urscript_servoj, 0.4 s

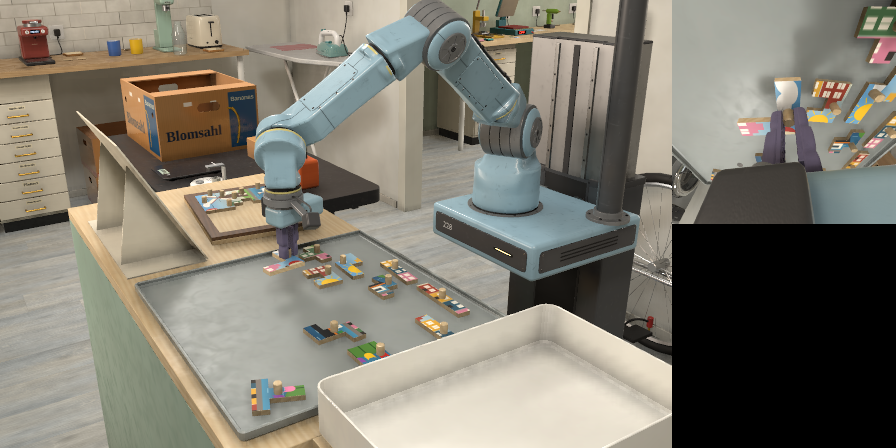R joints -25 50 -31 84 12 63 43, 649 74 932, 0 -1 -100, -96 -27 0, 10. Torso joints 542. Base. Camera 1134 1109 1417, -46 -81 -36, -86 50 -2
servoj([-0.4437, 0.8802, -0.5435, 1.4591, 0.2047, 1.1063, 0.7574])
rq_move(218)
set_torso([0.542])
set_base([0.000, 0.000, 0.0000])

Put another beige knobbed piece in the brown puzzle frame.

servoj([-0.2405, 0.8146, -0.3889, 1.4817, 0.0594, 1.0731, 0.2303])
rq_move(255)
